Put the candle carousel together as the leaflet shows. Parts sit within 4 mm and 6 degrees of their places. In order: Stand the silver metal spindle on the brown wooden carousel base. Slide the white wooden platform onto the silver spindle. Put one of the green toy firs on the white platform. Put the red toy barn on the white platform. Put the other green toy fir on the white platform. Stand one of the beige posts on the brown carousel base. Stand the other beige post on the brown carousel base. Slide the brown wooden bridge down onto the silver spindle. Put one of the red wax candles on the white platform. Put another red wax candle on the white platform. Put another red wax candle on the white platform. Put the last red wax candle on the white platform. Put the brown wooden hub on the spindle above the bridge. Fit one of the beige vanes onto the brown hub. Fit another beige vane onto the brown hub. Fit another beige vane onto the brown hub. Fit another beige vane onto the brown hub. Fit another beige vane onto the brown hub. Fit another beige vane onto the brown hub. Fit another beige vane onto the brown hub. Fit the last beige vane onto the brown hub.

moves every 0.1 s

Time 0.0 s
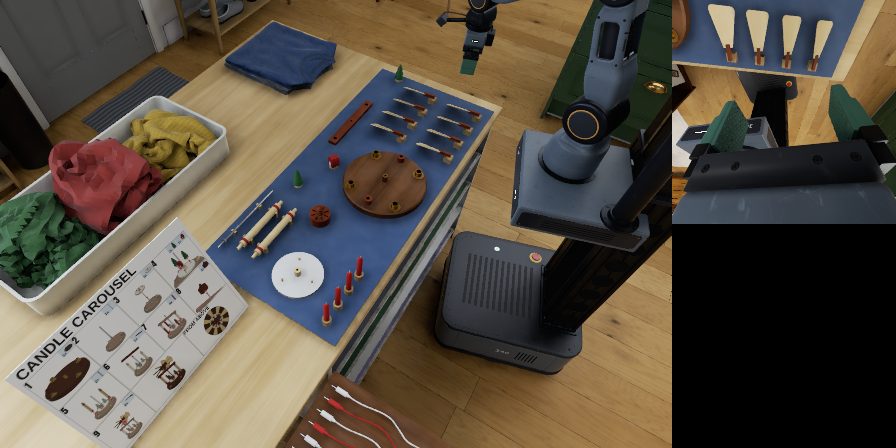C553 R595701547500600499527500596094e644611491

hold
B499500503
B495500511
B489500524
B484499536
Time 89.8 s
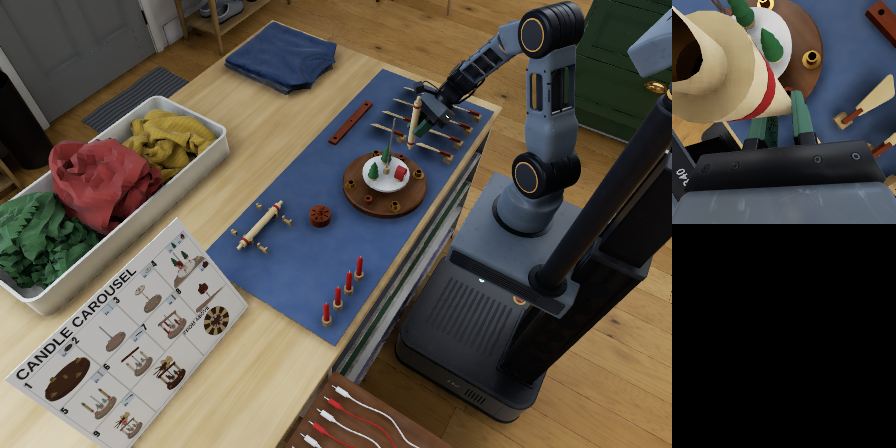C553 R555733509437570468455500589019e608632477

R484507492
R488509493
R494509496
R498508499
R500507500
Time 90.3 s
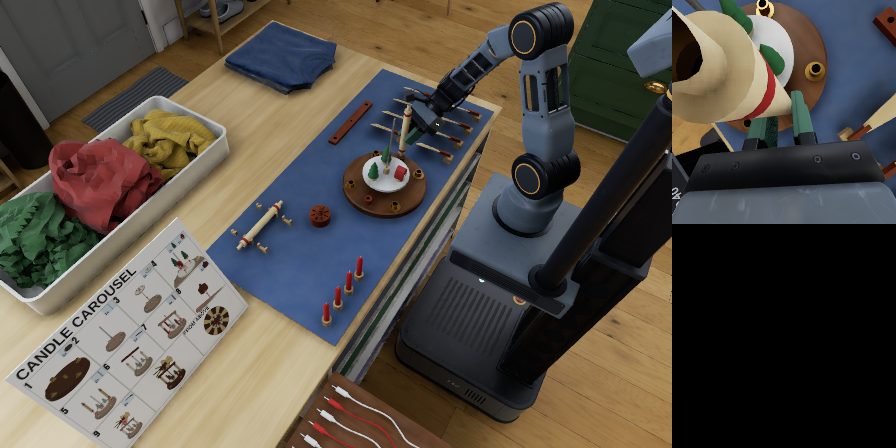C553 R549737506437570468455501589019e605633479

R500505500
R500503500
hold
hold
hold
R500503500
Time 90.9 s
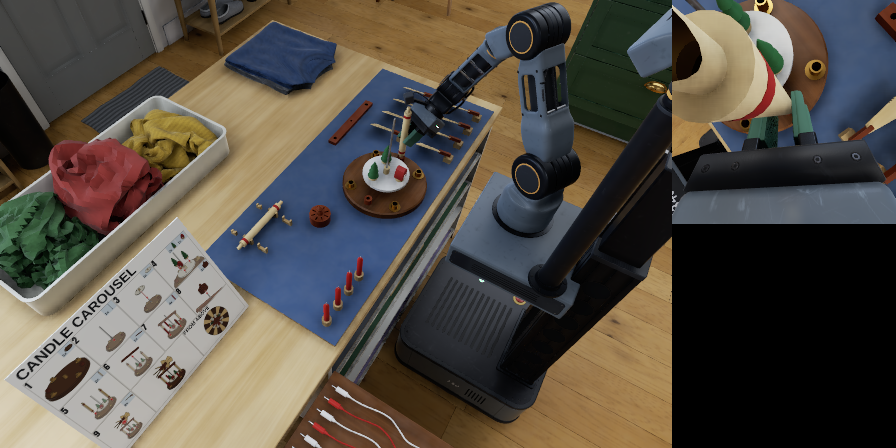C553 R550739506437570468455500589019e604634480

R500506500
R500507500
R500506500
hold
hold
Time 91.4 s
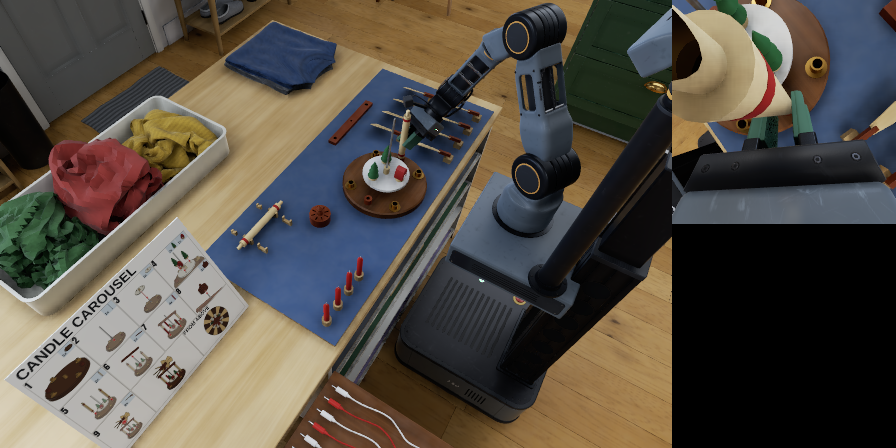C553 R550742506437570468455501589019e603636482

R500500500500500499515
hold
hold
hold
hold
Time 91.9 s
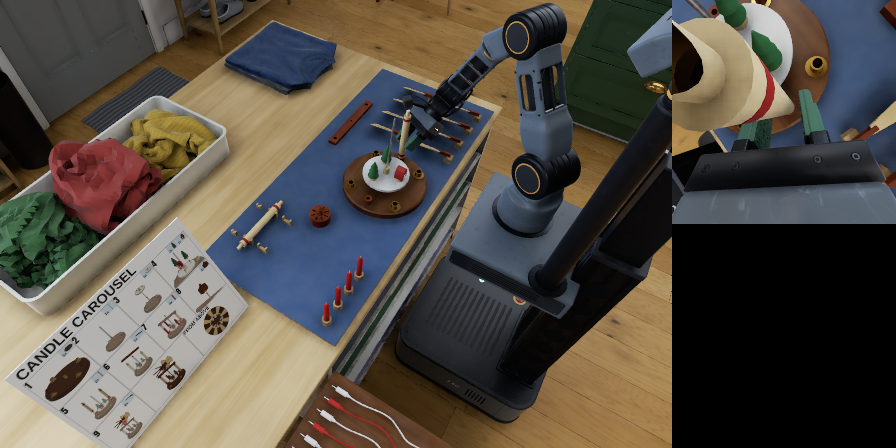C553 R550742506437571468455501589034e603635481

hold
hold
hold
R507493503
R513485507
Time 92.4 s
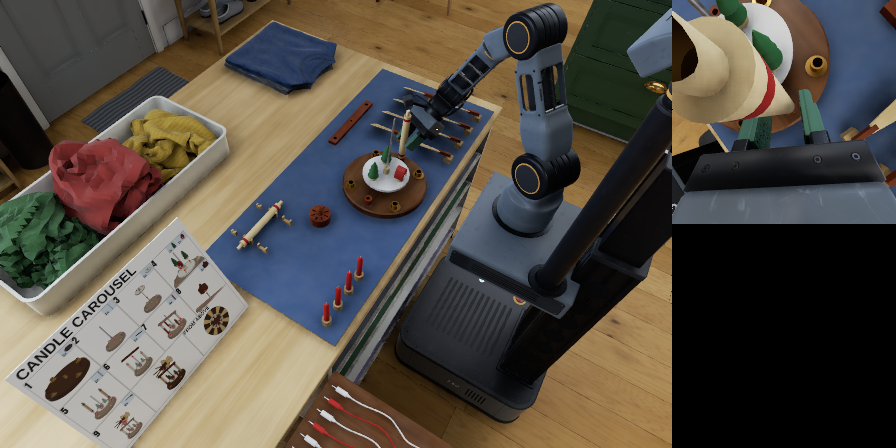C553 R551741506437571468455501589034e604635481

R517481509
R517480509
R517476509501504497500
R516473508502508494500
R511475505501511491500
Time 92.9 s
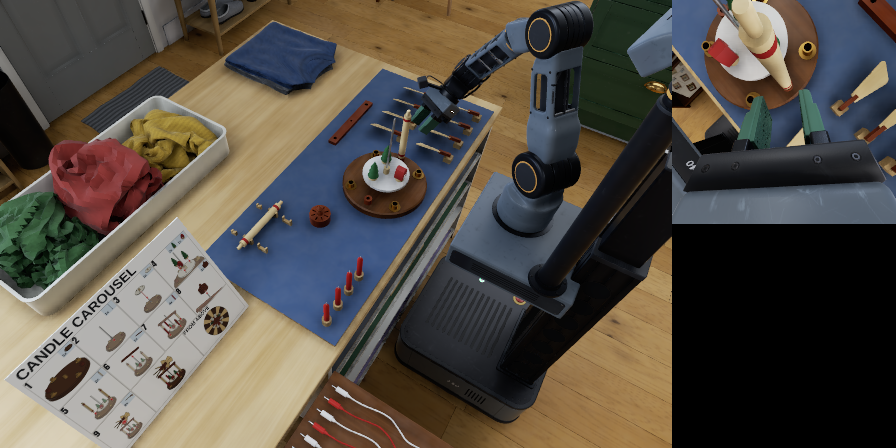C553 R560728511439574473461501592034e612629472

R507478504500514489500
R506478503500515488500
R506478502500514489500
R505479503499514489500
R505479503498515489500
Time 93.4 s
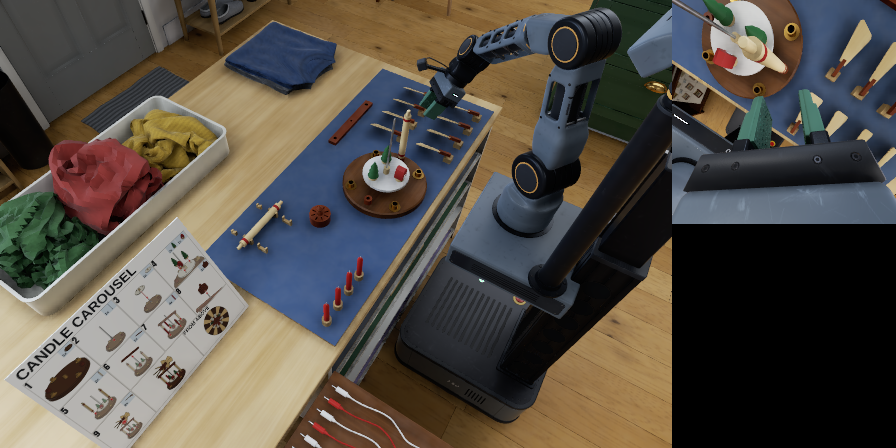C553 R563717513449585486485507599034e617624456

R503480501497515489500
R500482500496515490500
R496485499495515490500
R493486497495515490500
R488488496495515490500
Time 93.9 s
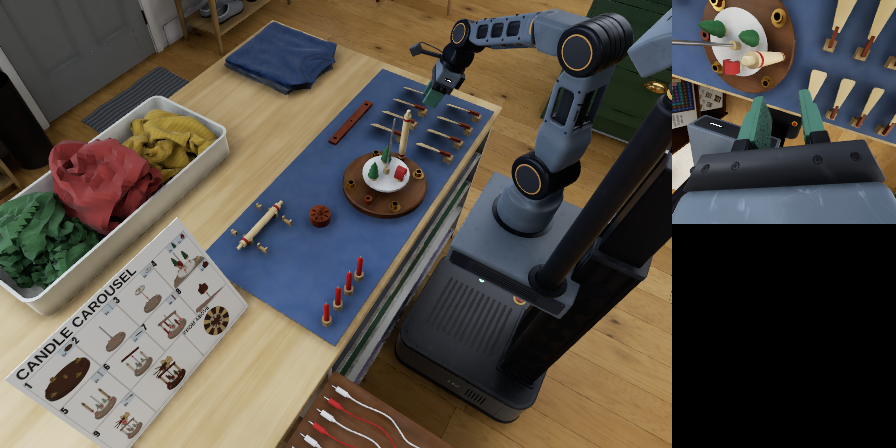C553 R563706513466594493518514597034e619623451

R485490495495515490500
R481493494495515490500
R478495492494516491500
R474496490493516492500
R470498490493515492500
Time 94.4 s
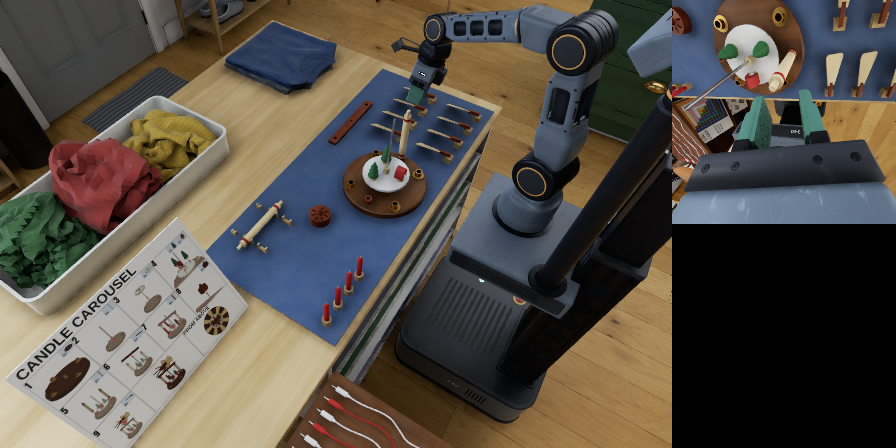C553 R552702509481598491548518586034e614624454

R466500489493515492500
R463502487493515492500
R460504486492515492500
R457505485492515493500
R455507484492515494500
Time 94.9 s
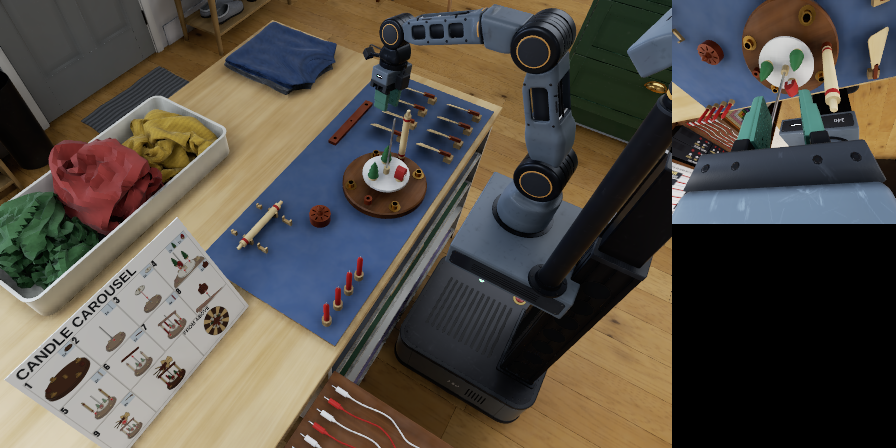C553 R533703503492598482571518568034e598629463

R454509483491515494500
R453511482491515494500
R455513480491516495500
R457514478491516496500
R457515478491516497500
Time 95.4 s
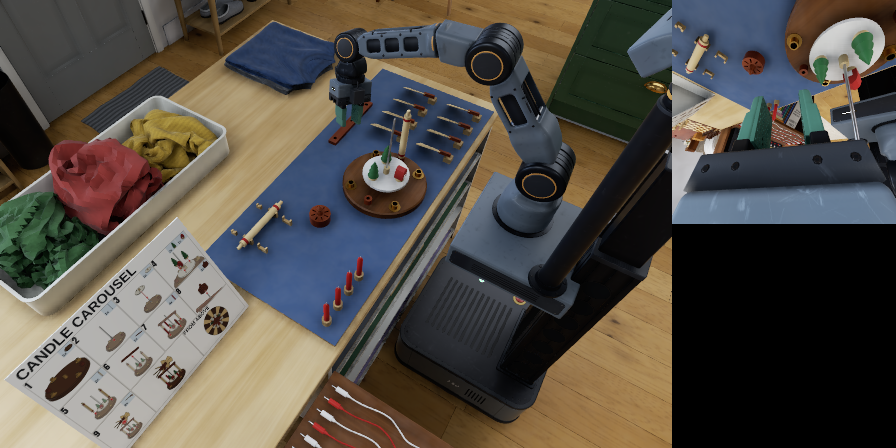C553 R506710491497594466591517538034e579641469

R458517477491516498500
R461519476490516498500
R461520475490517499500
R462521475491517500500
R464522474491516500500
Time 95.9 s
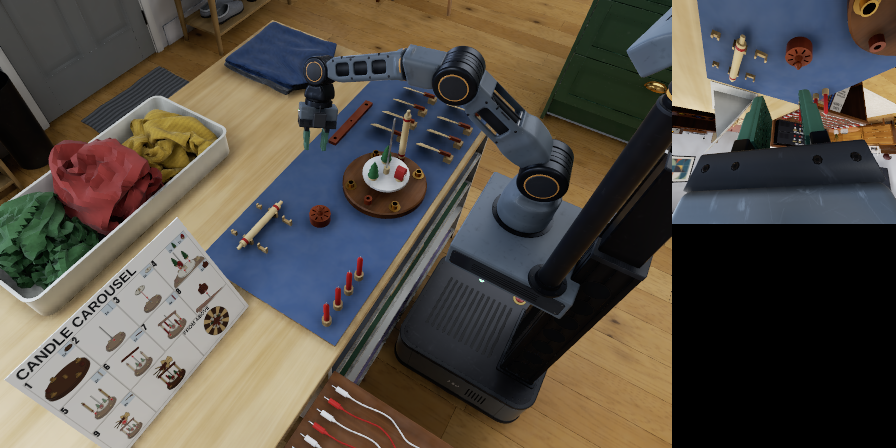C553 R483720478488587453599516505034e565655469

R465524473491516501500
R465525472491517501500
R466525472491518502500
R468526472492517503500
R469528472492517503500
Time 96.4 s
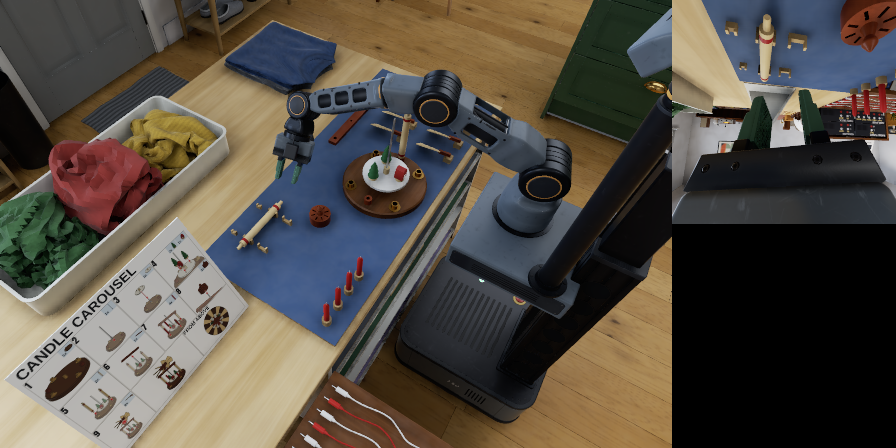C553 R465734462472579445595515472034e555668465

R470528472493517503500
R472527474493516503500
R478522479495513503500
R485515487497510503500
R493507494
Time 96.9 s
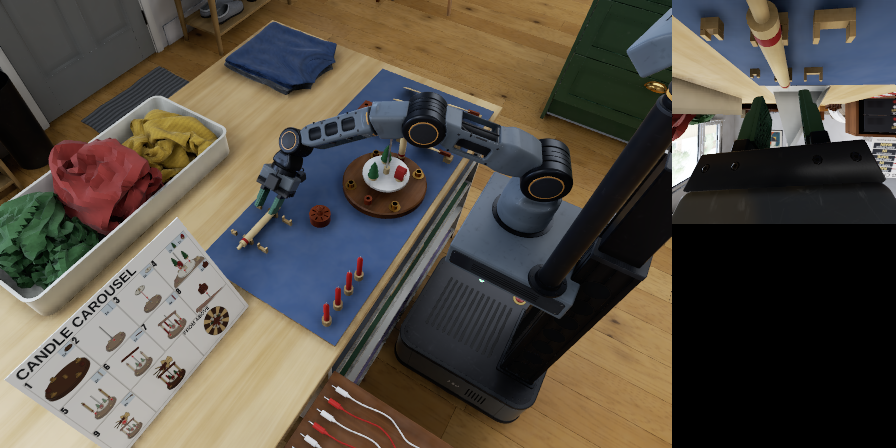C553 R452747449455572447584514447034e550677460

R498502499499502501500
hold
hold
hold
hold
R501499501
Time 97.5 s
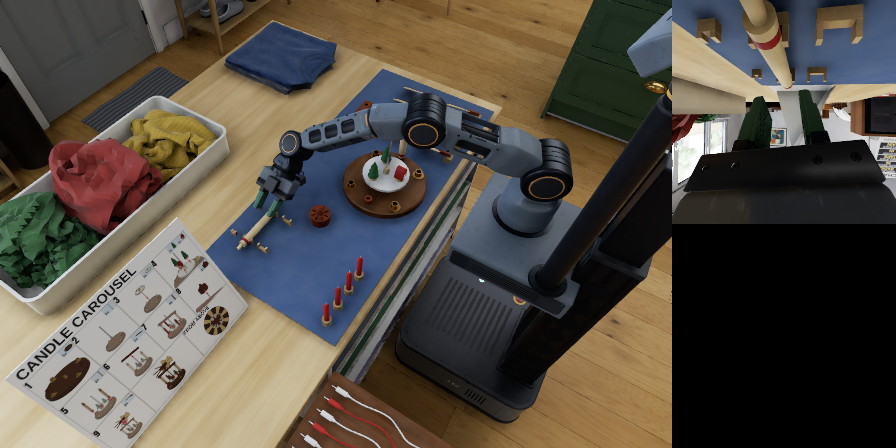C553 R451748449453571447583514446034e550677460

hold
hold
hold
R496506495
R492512491
R489517487
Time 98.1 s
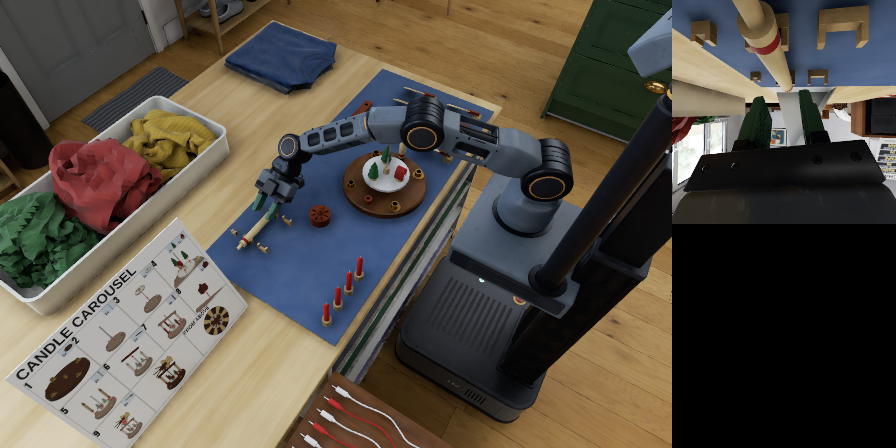C553 R450750447453571447583514446034e549680459

R488517487
R490516489
R491513490
R493510492
R496507495
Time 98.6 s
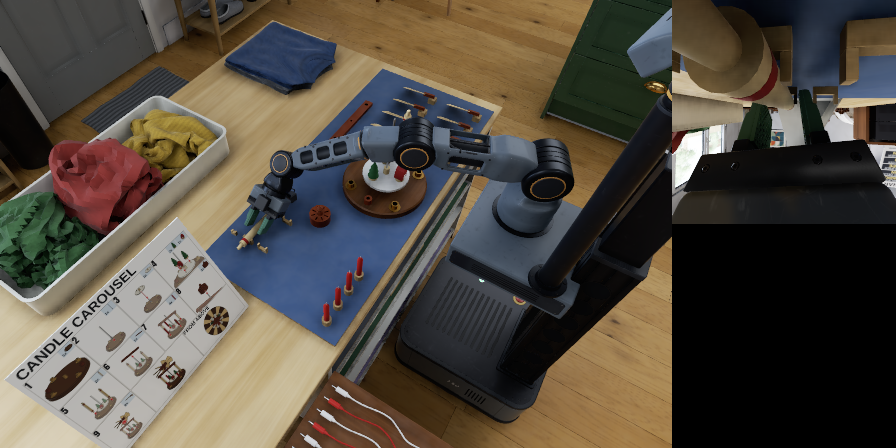C553 R444758441453571447583514446034e546693456

R498504498
hold
hold
hold
R500499500500500500466
hold
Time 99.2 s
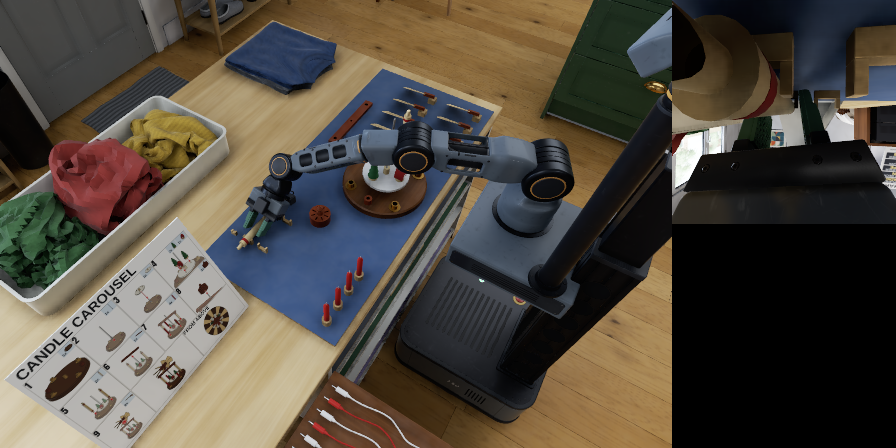C553 R444759440453571447583514446034e546694456

R500500500
hold
hold
hold
hold
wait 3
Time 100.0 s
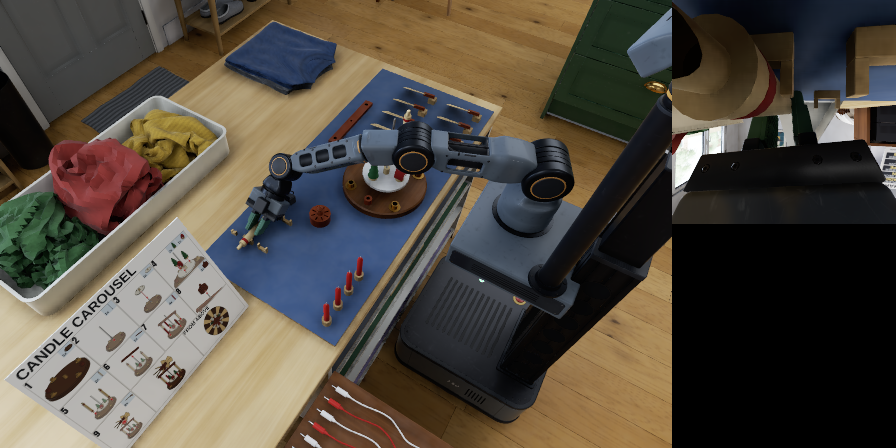C553 R444759440453571447583514446019e546695456

R500489500
R502478500501500500500
R510475502506498498500
R520479504510496495500
R527485505513495492500
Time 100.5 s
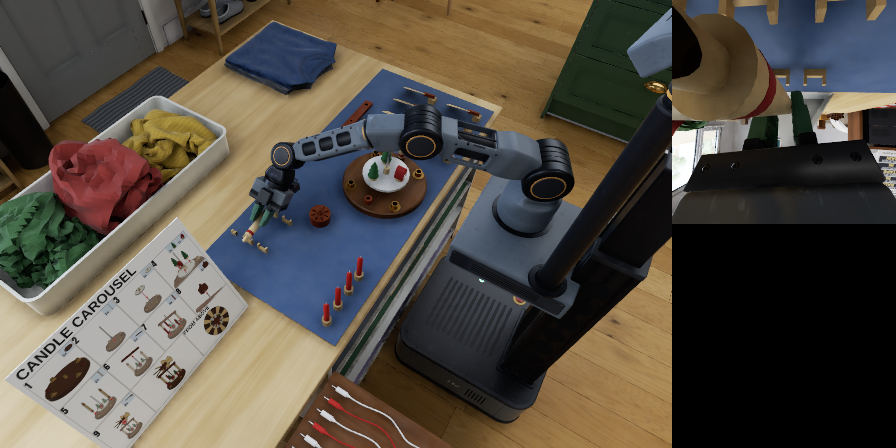C553 R448750441457576452585516449019e548681455

R531491506515494491500
R532495506516494491500
R533495507517495491500
R533494507517495491500
R533494507517494491500
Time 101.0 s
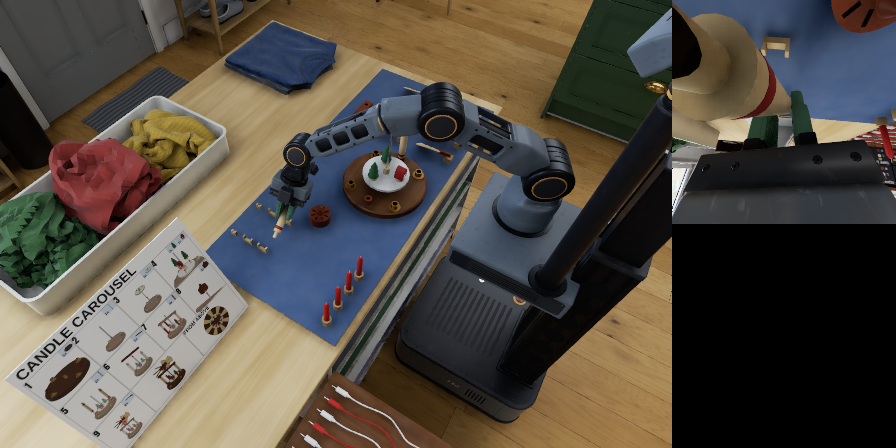C553 R466746445474593473592515463019e555663451

R532495508517495491500
R532494508517495492500
R532493507517495493500
R532493508518496492500
R532493508518496492500
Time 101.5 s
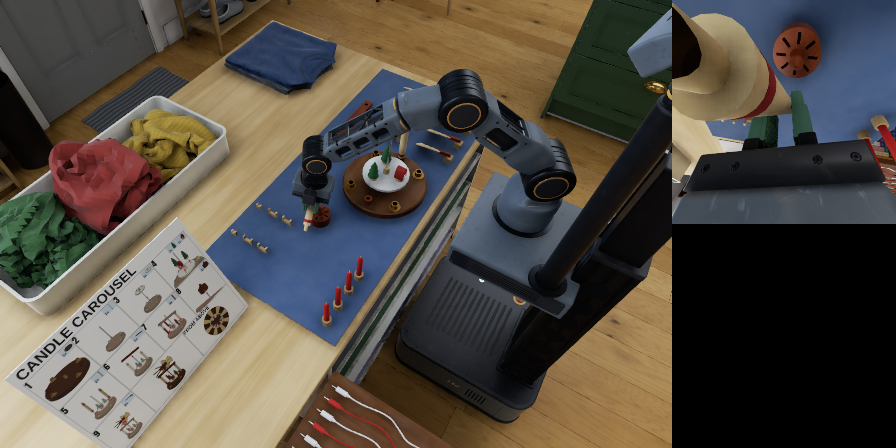C553 R485742449491599506597510477019e562652446

R532493508518496493500
R532492507518496494500
R532492508518496494500
R531492508518496494500
R532491508518497494500
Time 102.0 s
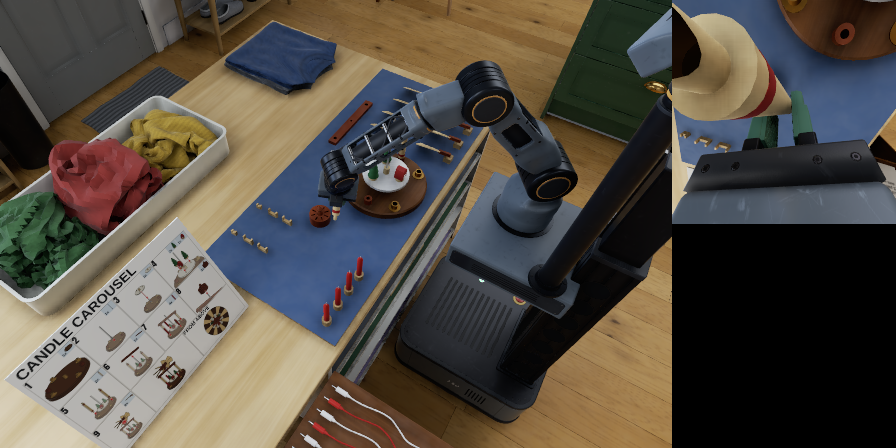C553 R503738453500592538599505488019e571643440

R532491507518497495500
R531491507518497495500
R531491507519497496500
R528492507517498497500
R522493506514498497500
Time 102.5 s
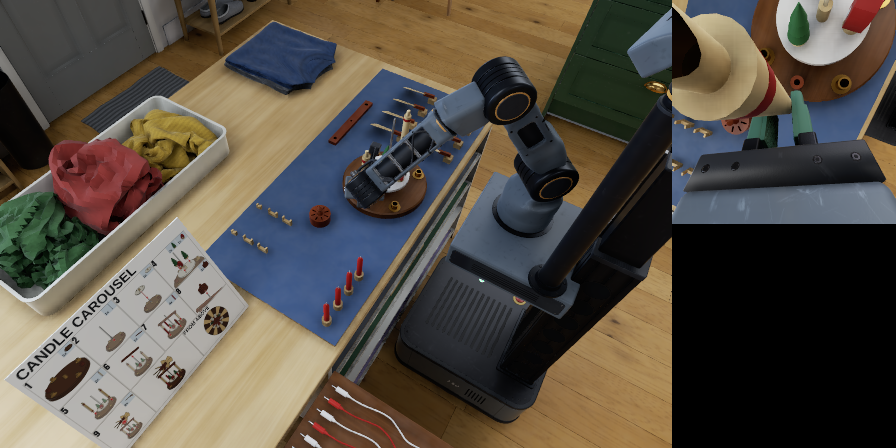C553 R518734457503577564600501494019e578638436

R516495504510499498500
R509497502505500499500
hold
hold
hold
hold
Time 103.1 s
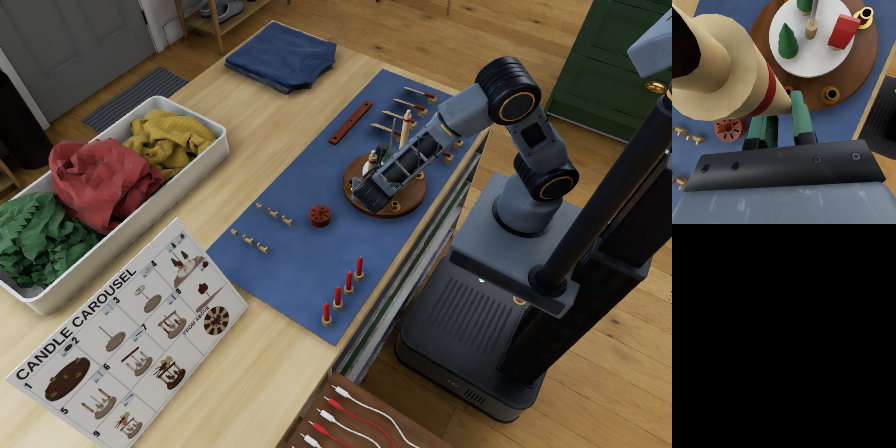C553 R523732458504570571600499494019e579637435

R500502509
R501505517
R501508518
R501509514
R500508507
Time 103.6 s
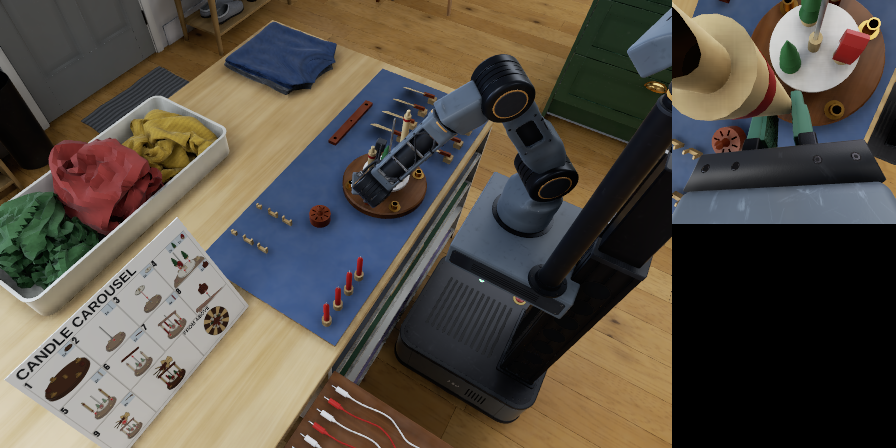C553 R523735465505571571600499494019e578638438

R500507502
R500507500
R500506500
R500503500
hold
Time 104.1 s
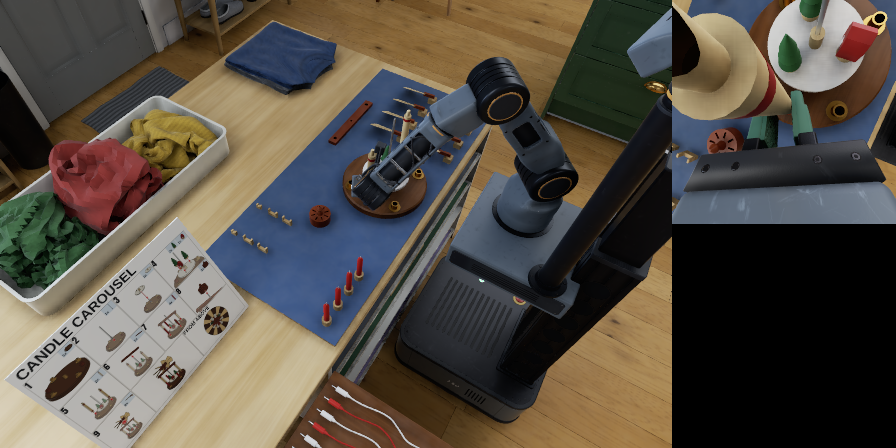C553 R523739465504571571600499494019e576639438

hold
R500503500
R500506500
R500507500
R500506500
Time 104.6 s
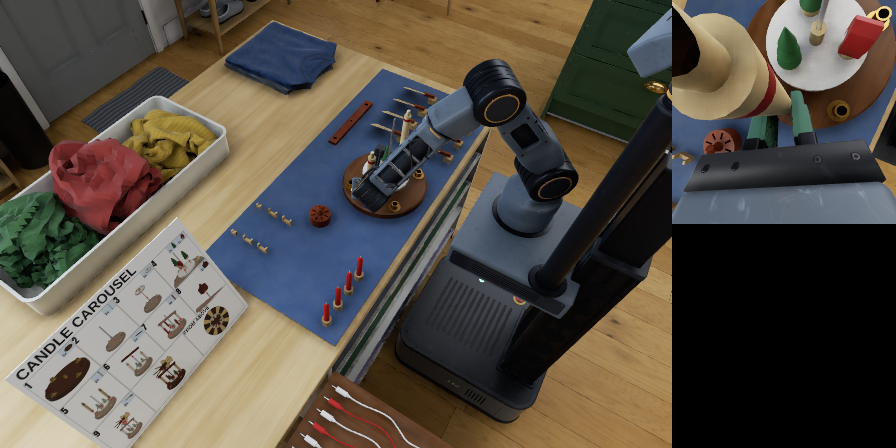C553 R523741465504571571600499495019e574640437

hold
hold
R500500500500500500515
hold
hold
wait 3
